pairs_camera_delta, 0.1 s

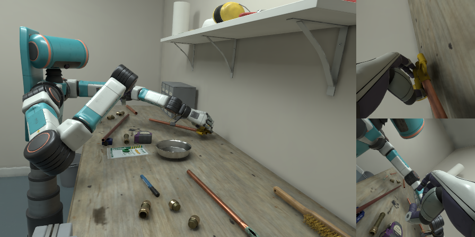R -232 -86 1028, -6 64 76, -25 -75 61, 18, tips 16 22 104, 17 75 106, 6 36 87, -9 32 78, -19 32 70. L 147 55 1297, 50 50 71, -77 -12 63, 43, tips 18 -19 121, 21 -82 122, 5 -71 122, -12 -71 120, -28 -73 108. Camera 389, 7 -97 -23

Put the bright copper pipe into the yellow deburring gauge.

R: position x=+0 y=+0 z=+0 grip=-1 thumb thumb_x=+0 thumb_y=+0 thumb_z=+0 middle middle_x=+0 middle_y=+0 middle_z=+0 ring ring_x=+0 ring_y=+0 ring_z=+0 little little_x=+1 little_y=+0 little_z=+0 | L: position x=-2 y=+15 z=+3 rotation rx=+0.2 ry=-0.2 rz=+0.4 grip=-15 thumb thumb_x=+1 thumb_y=-35 thumb_z=-13 index index_x=-1 index_y=+32 index_z=-6 middle middle_x=+0 middle_y=+0 middle_z=+0 little little_x=+0 little_y=+0 little_z=+0
